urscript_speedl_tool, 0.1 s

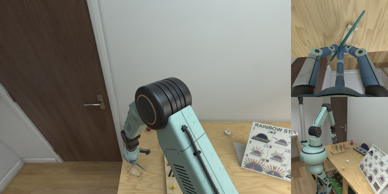R -77 716 351, -2 100 -1, -58 -2 -81, 4, tips 0 -12 147, 7 6 144, -6 6 145. Base. Head -15 35. Camera 787, 0 57 82, 100 0 0

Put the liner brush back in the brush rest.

speedl(in_tool([0.063, 0.071, 0.057, 0.07, 0.03, -0.60]), a=5)
rq_move(255)
set_thumb([0.000, 0.000, 0.000])
set_index([0.000, 0.000, 0.000])
set_middle([0.000, 0.000, 0.000])
set_base([0.000, 0.000, 0.00])
set_head([0.00, 0.00])
